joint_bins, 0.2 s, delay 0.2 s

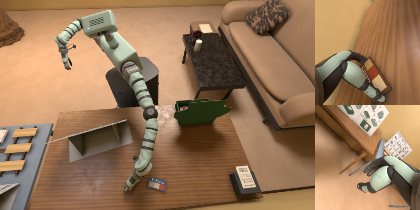R joints 11 92 7 130 120 -66 4, 405 -277 913, -1 0 -100, 57 82 0, 30, tips 13 18 105, 18 60 105, 3 61 105. L joints 18 79 -6 42 124 -57 -26, 435 747 777, 0 1 -100, -98 -19 0, 81, tips 13 16 101, 18 -90 103, 4 -90 104. Torso joints 158. Base. Camera 375 892 1769, -33 -43 -84, -81 59 2

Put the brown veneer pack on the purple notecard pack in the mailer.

128 128 129 128 128 128 128 93 128 128 128 128 128 128 128 128 128 127 128 128 129 128 128 128 220 127 122 125 129 133 125 128 132 126 128 128 128 128
